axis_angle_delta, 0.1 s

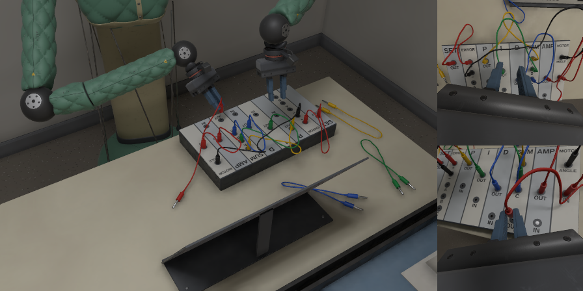R 560 267 923, 54 46 -71, 65 -76 0, 12. L 683 426 1032, 31 3 -95, 9 -100 0, 29. Camera 1775 8 1938, -70 15 -70, 21 98 0

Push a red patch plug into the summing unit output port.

right position: -0.2 0.0 -0.6; rotation: -0.37 -0.93 0.01 0.3; gripper: 0.0
